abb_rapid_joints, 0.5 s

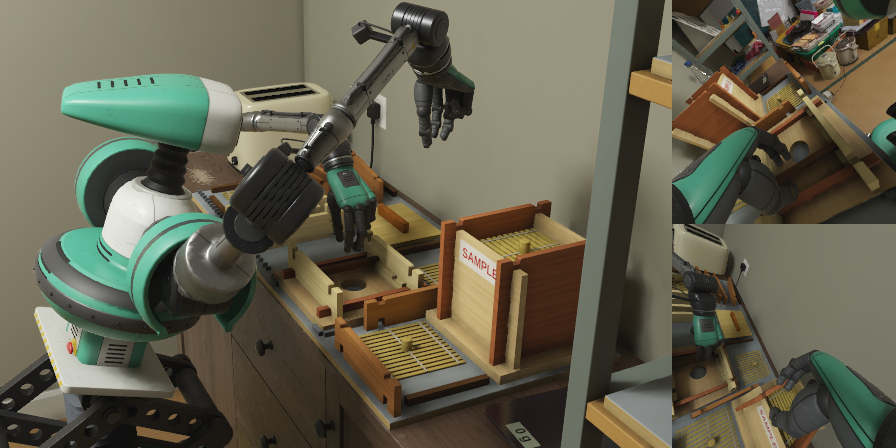R joints 10 133 44 83 140 -82 -8, 497 -249 379, -1 1 -100, 82 57 0, 31, tips 15 24 124, 24 70 125, 6 69 125, -10 40 66, -21 39 59. L joints 118 42 -82 111 113 -64 -20, 462 -5 99, -1 -1 -100, -3 100 -1, 32, tips 15 -23 124, 23 -71 125, 6 -70 125, -10 -40 66, -21 -39 60. Torso joints 99. Base. Camera -234 -1419 842, 39 82 -41, 90 -43 0
T_ROB_R: MoveAbsJ [10.5,132.8,44.4,82.7,140.4,-82.0,-8.1], vmax, fine, tool0;
T_ROB_R: g_MoveTo 30.8;
T_ROB_R: Set_thumb [15.0,23.8,124.3];
T_ROB_R: Set_index [23.6,70.0,125.5];
T_ROB_R: Set_middle [5.9,69.3,125.3];
T_ROB_R: Set_ring [-10.1,39.9,66.0];
T_ROB_R: Set_little [-21.0,39.0,59.3];
T_ROB_L: MoveAbsJ [117.8,42.1,-82.4,111.0,112.9,-64.4,-19.5], vmax, fine, tool0;
T_ROB_L: g_MoveTo 32.0;
T_ROB_L: Set_thumb [14.5,-23.5,124.1];
T_ROB_L: Set_index [23.3,-71.1,125.3];
T_ROB_L: Set_middle [5.7,-69.9,125.0];
T_ROB_L: Set_ring [-10.0,-40.1,66.2];
T_ROB_L: Set_little [-20.9,-39.0,59.8];
Set_torso [98.7];
Set_base [0.0,0.0,0.0];

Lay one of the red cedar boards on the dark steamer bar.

T_ROB_R: MoveAbsJ [10.4,132.8,44.4,82.8,140.3,-81.9,-8.1], vmax, fine, tool0;
T_ROB_R: g_MoveTo 31.2;
T_ROB_R: Set_thumb [15.1,23.7,124.3];
T_ROB_R: Set_index [23.6,70.1,125.5];
T_ROB_R: Set_middle [5.9,69.4,125.4];
T_ROB_R: Set_ring [-10.3,40.1,65.5];
T_ROB_R: Set_little [-20.6,39.0,59.2];
T_ROB_L: MoveAbsJ [119.5,54.8,-81.8,108.0,109.6,-67.3,-13.8], vmax, fine, tool0;
T_ROB_L: g_MoveTo 32.5;
T_ROB_L: Set_thumb [14.6,-22.5,124.0];
T_ROB_L: Set_index [23.3,-71.0,125.3];
T_ROB_L: Set_middle [6.7,-70.8,125.0];
T_ROB_L: Set_ring [-10.1,-40.9,66.2];
T_ROB_L: Set_little [-20.5,-39.1,59.9];
Set_base [-0.1,0.1,0.0];
